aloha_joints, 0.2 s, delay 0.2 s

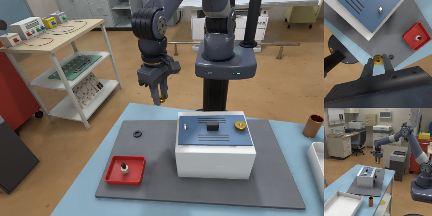R joints 19 42 69 0 69 -86, 556 -168 981, -1 0 -100, 92 -39 0, 29. Torso joints 507. Base. Camera 1026 -7 1345, -73 -25 -63, -23 97 -12
[0.325, 0.734, 1.203, -0.004, 1.209, -1.498, 0.26, 0.507, 0.000, 0.000, 0.000]

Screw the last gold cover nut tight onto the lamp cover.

[0.175, 0.842, 0.986, 0.004, 1.318, -1.635, 0.21, 0.507, 0.000, 0.000, 0.000]
